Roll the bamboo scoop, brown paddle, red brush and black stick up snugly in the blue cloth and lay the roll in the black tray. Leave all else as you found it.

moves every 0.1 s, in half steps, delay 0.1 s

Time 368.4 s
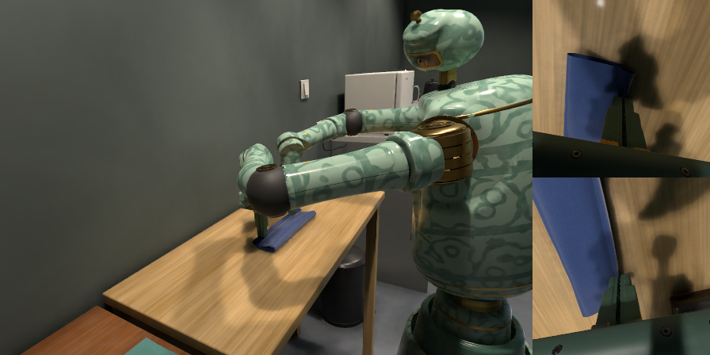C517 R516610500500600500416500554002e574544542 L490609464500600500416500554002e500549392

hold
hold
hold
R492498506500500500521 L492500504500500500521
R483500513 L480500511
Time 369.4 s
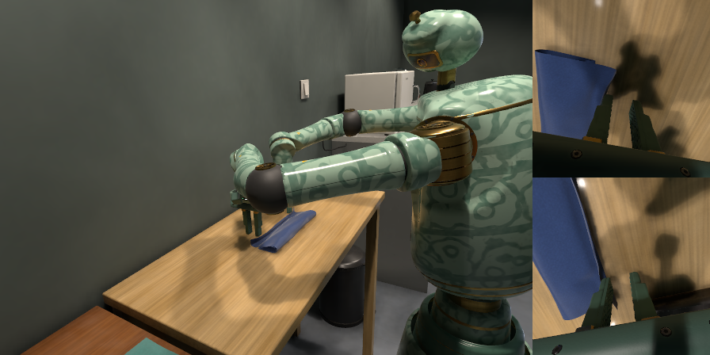C517 R510604505500600499416500554053e573540541 L484603466500600500416500554053e499547395

R573468483500500500523 L547470438500498500523
R573486481 L550490440
R555496484 L540498454
R530500491 L523500475
R512500497
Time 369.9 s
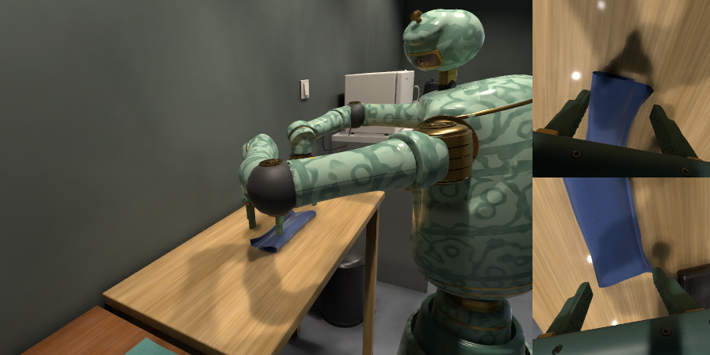C517 R525600501500600500416500554076e578537550 L494599454500600501416499554076e501544382

hold
L502500500
hold
hold
R502520498502500500508 L506518496500500500508
R502540498 L510538494
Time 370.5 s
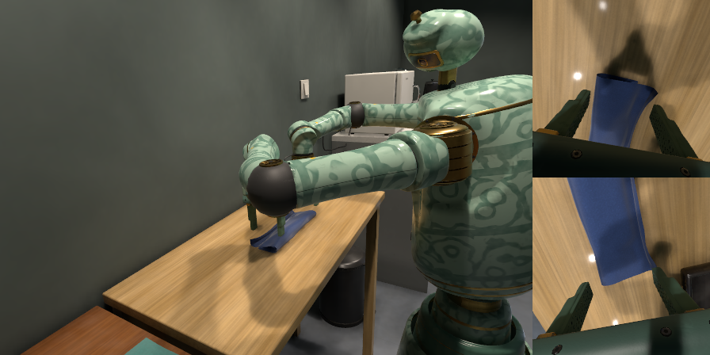C517 R525600501500600500416500554077e578538550 L494600454500600500416500554076e501544382

R502542498 L510542494
R500534500 L504534498
R500528500 L502528500
R502524500 L502524500
R502514500 L502514500500500500500
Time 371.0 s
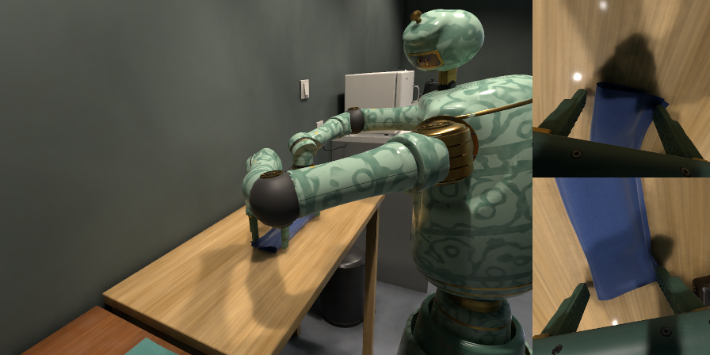C517 R525610501500600500416500554084e578543549 L495609453500600500416500554084e501549381

hold
hold
hold
R500498498500500502495 L500500500500500500495
R498498498 L502498502
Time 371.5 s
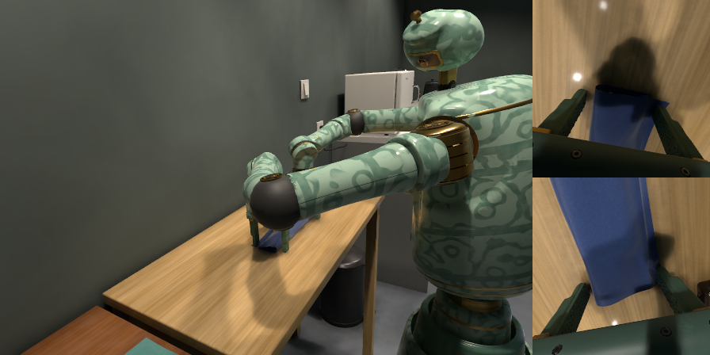C517 R525612501500600500416500554084e578544549 L495611453500600500416500554083e502550381

R498500496500500500495 L502498504500500500495
R498500496 L502500504
R500498496500500500495 L502500502500500500495
R500498496 L504498502
R500498498500500500495 L504498502500500500495
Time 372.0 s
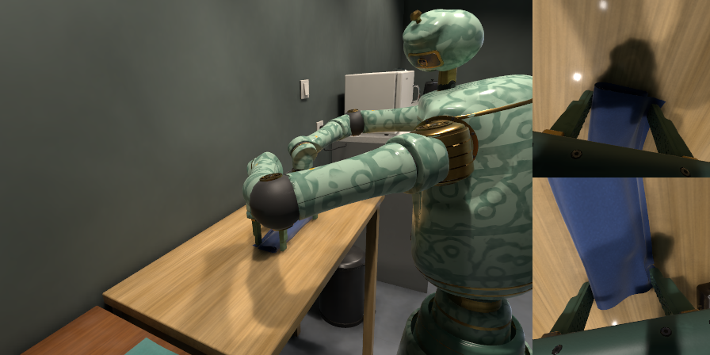C517 R525612500500600500416500554070e577544548 L496611454500600500416500554069e501550382

L502500500
R500500500500500500495 L500500498500500500495
hold
R502500498500500500495 L500498500500500500495
R502498500
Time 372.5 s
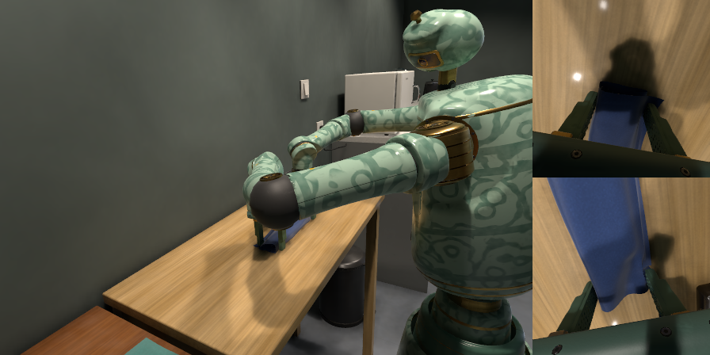C517 R525612500500600500416500554055e577544548 L496611454500600500416500554054e501550382

R502498500500500500495 L502500500500500500495
L502500500
R500500500500500500495 L502500500500500500495
hold
R502498500500500500495 L502500500500500500495
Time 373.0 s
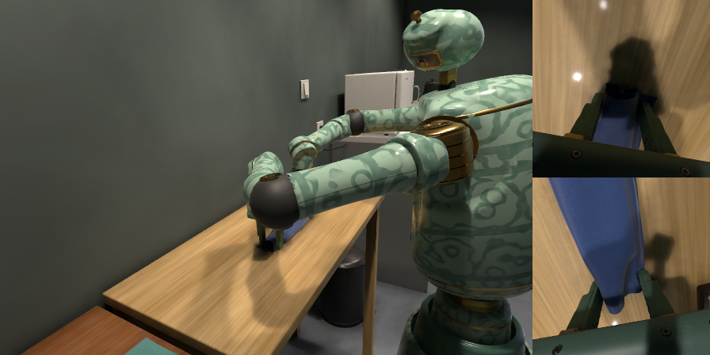C517 R525612500500600500416500554045e577544548 L496611454500600500416500554044e501550382

R502498498
R500498498500500500495 L502500500500500500495
hold
R502500500500500500495 L502500500500500500495
hold
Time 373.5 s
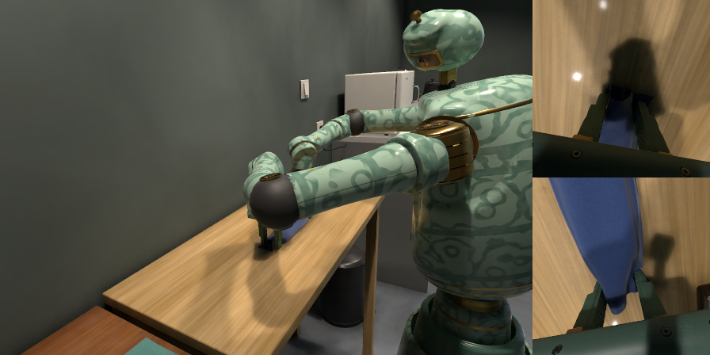C517 R525612500500600500416500554030e577544548 L496611454500600500416500554029e501550382

R502498500500500500495 L500500500500500500495
R500498500
R500498500500500500495 L500500498500500500495
hold
R502500500500500500495 L502500500500500500495
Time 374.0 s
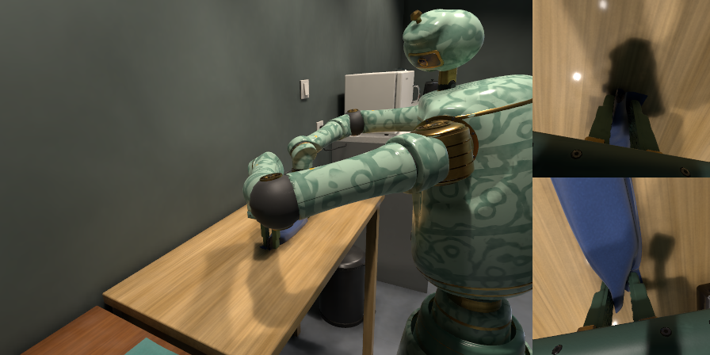C517 R525612500500600500416500554020e577544548 L496611454500600500416500554019e501550382

L502500500
R500500500500500500495 L502500500500500500495
hold
R500498498500500500497 L500500500500500500497
R502498500
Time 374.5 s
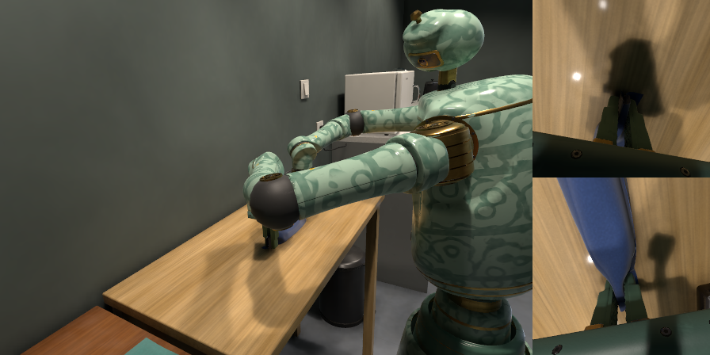C517 R525612500500600500416500554007e577544548 L496611454500600500416500554006e501550382

R502498500500500502497
hold
R500500500500500500500 L502500498500500500497
hold
hold
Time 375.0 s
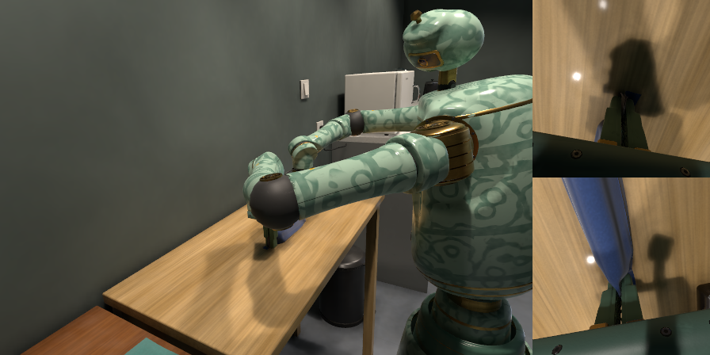C517 R525612500500600500416500554004e577544548 L496611454500600500416500554004e501550382

R502500500500500500504 L500500500
hold
L500500500498500500504
hold
hold
hold
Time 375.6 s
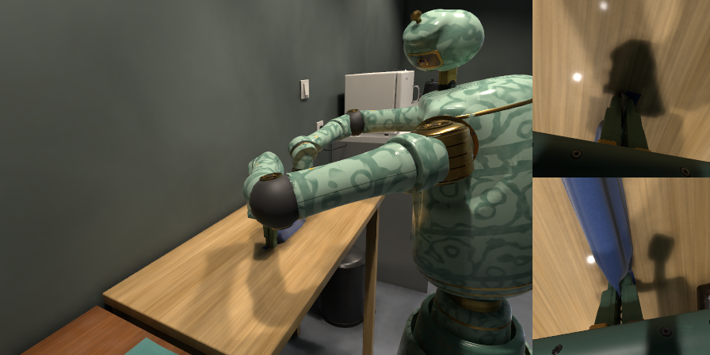C517 R525612500500600500416500554004e577544548 L496611454500600500416500554004e501550383

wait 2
R500482500 L500482498
R502462500 L500464500
R502442502e502472506 L502442502
R506432510 L506432510
R516442535502500502500 L516442535502500502500
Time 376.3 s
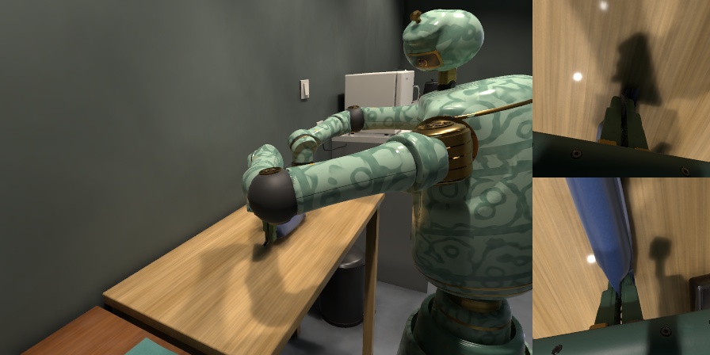C517 R525603500500600500416500554004e578538550 L496602455500600500415500553004e500544383

R527460563504500506500 L527460563504500506500
R536482583504500508500 L535480581504500508500
R538492590504500508500 L540492588504500508500
R538498590506500506500 L540500590506500508500
R538500590506500506500 L540500590506500508500
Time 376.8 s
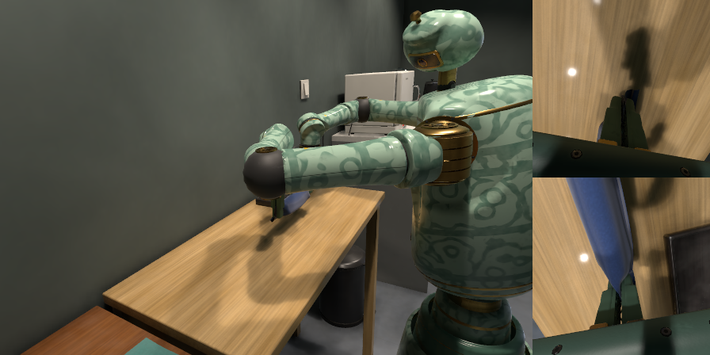C517 R532596519494600503416493554004e593533565 L504595473495600503416494553004e498541402

R540500590506498506500 L540498590506500508500
R540498592506498508500 L540498590506498508500
R538498592506500508500 L540498590506498508500
R538498590506500508500 L540500590506500508500
R540498590506500508500 L540500590506500508500
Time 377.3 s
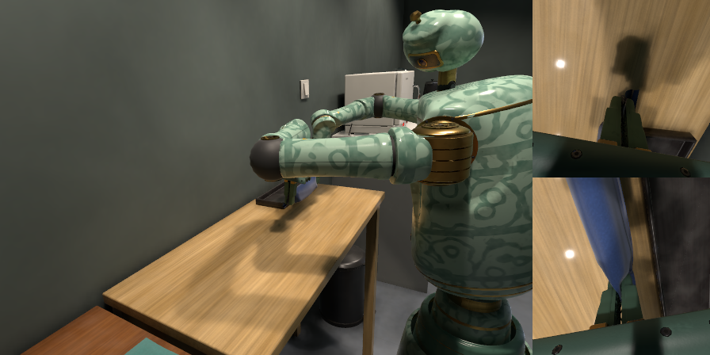C517 R542596543487599508416485553004e614533576 L514595497488599507416486552004e503540426

R540498590506500508500 L540500590508500510500
R538498588506500506500 L540498586508500508500
R533498581506500506500 L535498581506500508500
R525498559 L525498559504500506500
R516498535502500504500 L516500537504500504500
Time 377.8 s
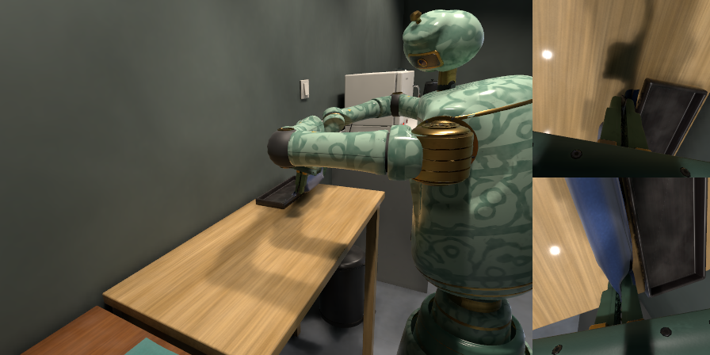C517 R551596566481597512417477551004e632534580 L523595520481598511417478551004e513540445

R507498516 L507500516
hold
hold
hold
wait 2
L498498498
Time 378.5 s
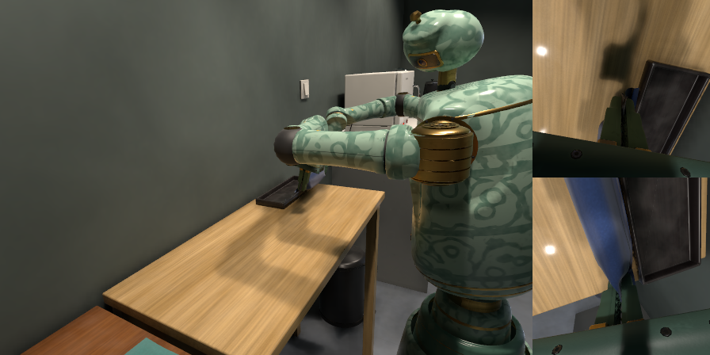C517 R553596569479597513418476551004e634534580 L525595523480597513417476551004e514540447

hold
hold
hold
R488520505500502500500 L486520505
R474538511 L469538513500502502500
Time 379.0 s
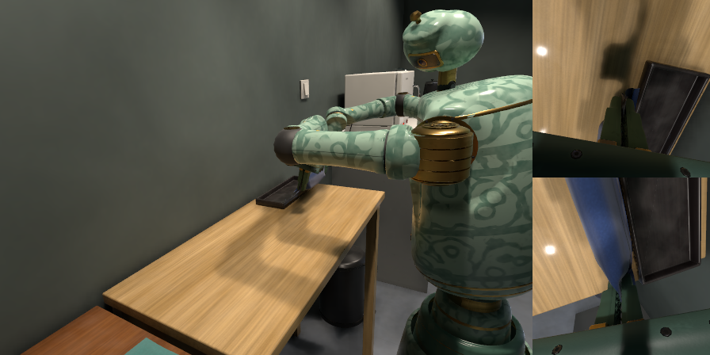C517 R552596569479597513418476551004e633535580 L524595523480597513417476551004e514541447

R459538522500502500500 L453538524
R449522530 L447524532500502500500
R445510534 L443510534
R445506534 L443508534
R453514530 L453514530
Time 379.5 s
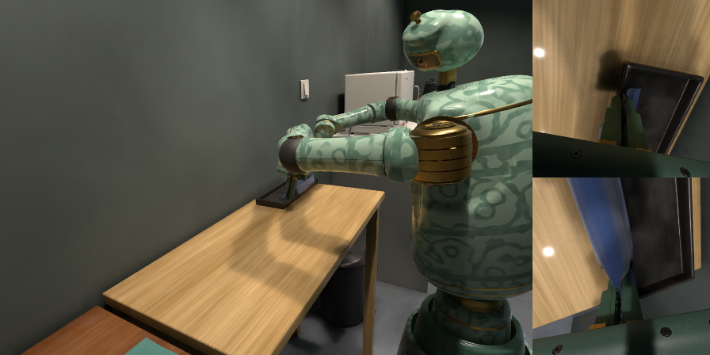C517 R540603576480597512418477553004e621538578 L511602530481597512418478552004e519547452

R463522524 L463524524
R469520519 L469524519
R471514517 L469516519
R473510517 L473510519
R479508515 L477508515
